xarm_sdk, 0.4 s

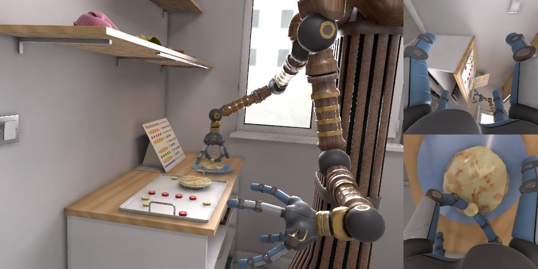R 530 -534 41, 0 0 -100, 83 -55 0, 29, tips 0 -24 162, 134 0 167, 0 24 162, -135 0 166. L 239 560 143, 92 -31 -25, 39 62 68, 195, tips 0 110 179, 110 0 179, 0 -110 179, -110 0 179. Base. Camera 213 1417 512, 20 -97 -16, -98 -21 5
right.set_servo_cartesian([529.7, -533.9, 41.2, -180.0, 0.1, 56.4])
right.set_gripper_position(124)
right.move_thumb(0.0, -23.7, 162.3)
right.move_index(133.8, 0.1, 167.1)
right.move_middle(-0.2, 24.4, 162.3)
right.move_ring(-134.7, 0.0, 166.3)
left.set_servo_cartesian([239.3, 559.8, 143.3, 110.5, 43.8, 86.1])
left.set_gripper_position(850)
left.move_thumb(0.0, 109.7, 178.9)
left.move_index(109.7, 0.0, 178.9)
left.move_middle(-0.4, -110.0, 178.8)
left.move_ring(-109.8, 0.0, 178.8)
base.move(0.0, 0.0, 0.0)

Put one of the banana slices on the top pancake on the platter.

right.set_servo_cartesian([529.5, -533.6, 35.1, -180.1, 0.2, 56.3])
right.set_gripper_position(140)
right.move_thumb(0.0, -26.7, 162.3)
right.move_index(141.8, 0.1, 161.1)
right.move_middle(-0.3, 27.4, 162.3)
right.move_ring(-142.7, 0.0, 160.2)
left.set_servo_cartesian([239.0, 559.6, 143.4, 110.4, 43.9, 86.0])
left.move_middle(0.0, -109.8, 178.8)
base.move(0.1, 0.0, 0.0)
